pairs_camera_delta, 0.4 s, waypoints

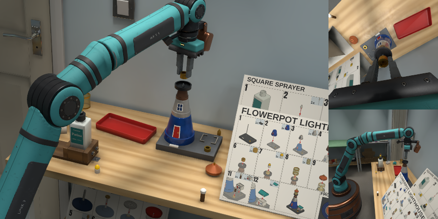R 67 -125 1838, -6 87 48, -79 -34 52, 26. Camera 1069, 5 -87 -49

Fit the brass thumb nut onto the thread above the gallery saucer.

position x=-2 y=+22 z=+11 grip=-26
